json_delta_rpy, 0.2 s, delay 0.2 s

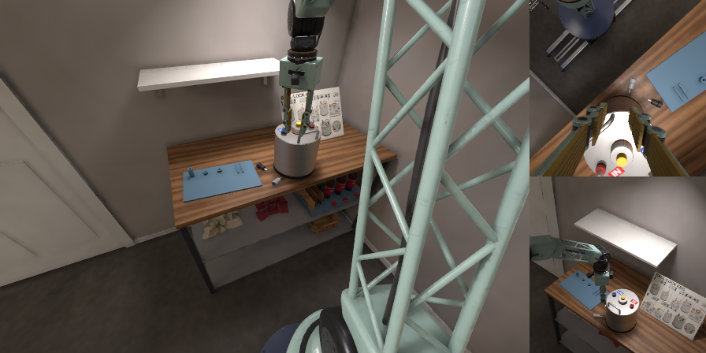R 658 -225 290, 3 -4 -100, 78 63 -1, 46. Camera 57 175 658, 69 -31 -66, -41 -91 0

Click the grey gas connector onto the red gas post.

{"arm": {"position": {"x": -3.7, "y": 8.8, "z": -14.9}, "rotation": {"roll": -0.9, "pitch": 0.8, "yaw": 12.8}}}
